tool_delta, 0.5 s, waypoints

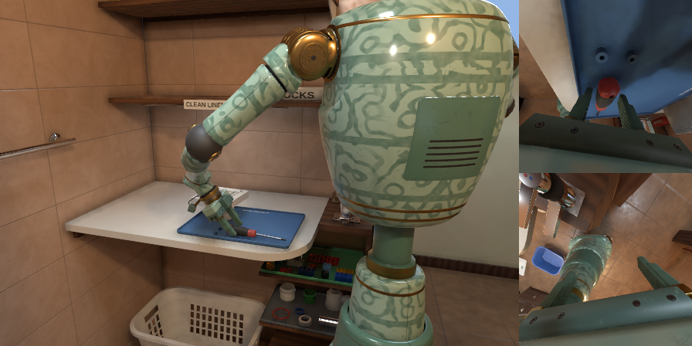R 465 313 1133, 0 100 0, 92 0 40, 110. L -81 483 1110, 56 83 2, 32 -25 91, 46. Base. Camera 514, 0 26 97, 100 0 0

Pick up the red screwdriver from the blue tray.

R500499500 L501500504499501500460 B500500500
